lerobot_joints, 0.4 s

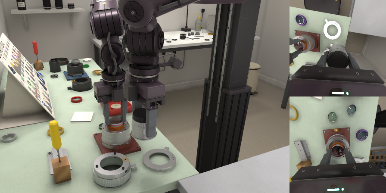R joints 71 -11 -112 63 -65 -9 76, 406 103 90, 0 0 -100, -100 1 0, 42. L joints 67 63 -94 109 -70 -18 137, 389 277 157, 0 0 -100, -6 100 0, 58. Torso joints 917. Base. Camera 611 774 471, -38 -84 -40, -91 41 1
{"right_j1.pos": 71.1, "right_j2.pos": -10.5, "right_j3.pos": -112.1, "right_j4.pos": 62.8, "right_j5.pos": -65.2, "right_j6.pos": -8.7, "right_j7.pos": 75.6, "right_grip.pos": 38, "left_j1.pos": 67.2, "left_j2.pos": 62.9, "left_j3.pos": -93.6, "left_j4.pos": 109.3, "left_j5.pos": -70.2, "left_j6.pos": -17.7, "left_j7.pos": 137.0, "left_grip.pos": 53, "t1.pos": 917.2, "forward.pos": 0.0, "left.pos": 0.0, "turn_left.pos": 0.0}

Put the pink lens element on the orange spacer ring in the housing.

{"right_j1.pos": 70.7, "right_j2.pos": -10.6, "right_j3.pos": -112.4, "right_j4.pos": 62.5, "right_j5.pos": -64.7, "right_j6.pos": -9.0, "right_j7.pos": 75.4, "right_grip.pos": 31, "left_j1.pos": 67.3, "left_j2.pos": 63.0, "left_j3.pos": -93.6, "left_j4.pos": 109.3, "left_j5.pos": -70.2, "left_j6.pos": -17.7, "left_j7.pos": 137.0, "left_grip.pos": 37, "t1.pos": 917.2, "forward.pos": -0.2, "left.pos": -0.1, "turn_left.pos": 0.0}
